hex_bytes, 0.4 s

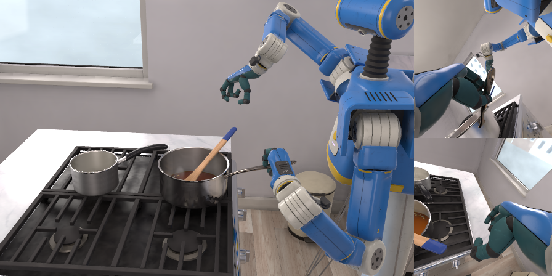R 100 461 1253, -14 95 -27, -70 9 70, 26, tips 16 18 107, 17 76 107, 6 43 74. L 182 519 938, -16 55 82, 14 84 -53, 5, tips 16 -35 124, 22 -57 125, 5 -53 125. Base. Camera 694, 1 42 91, 100 -2 0

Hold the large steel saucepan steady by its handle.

5789B062C800800800B928008008008008008008008008008027FD802800800800FFF800800800800800800800800800800800800
